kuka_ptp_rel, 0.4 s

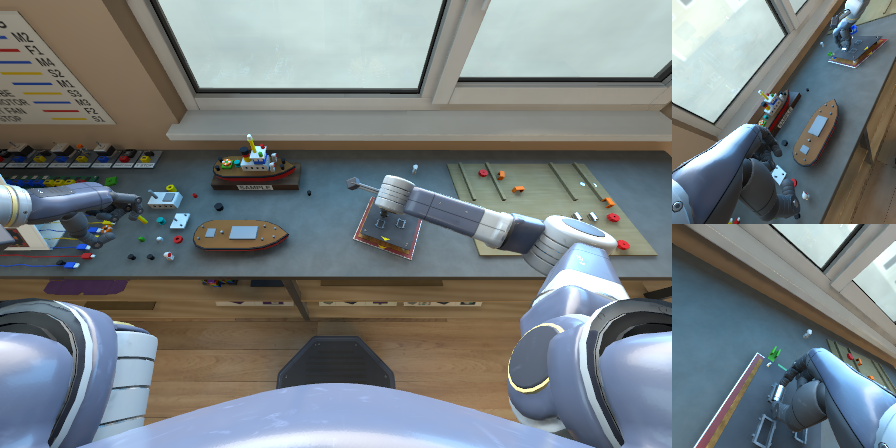R joints 38 63 -98 96 24 -83 88, 526 -153 50, 2 -1 -100, 92 -40 2, 12, tips 15 29 124, 16 66 125, 6 45 63, -10 43 56, -22 42 51. L joints 102 64 -59 106 92 -94 -31, 344 420 232, 0 -1 -100, -88 48 0, 21, tips 17 -22 107, 17 -72 108, 6 -43 74, -10 -40 66, -21 -39 60. Torso joints 562. Base. Head 0 57. Camera 102 1 630, 54 0 -84, 0 -100 0

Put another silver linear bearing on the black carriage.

R: GRIP(16.9)
R: SET_thumb({thumb_x 0.5, thumb_y -3.9, thumb_z 0.0})
R: SET_index({index_x -0.2, index_y 1.7, index_z 0.0})
R: SET_middle({middle_x 0.0, middle_y -0.2, middle_z 4.5})
R: SET_ring({ring_x 0.1, ring_y -2.2, ring_z 4.1})
R: SET_little({little_x -0.3, little_y -1.0, little_z 4.1})
L: GRIP(20.6)
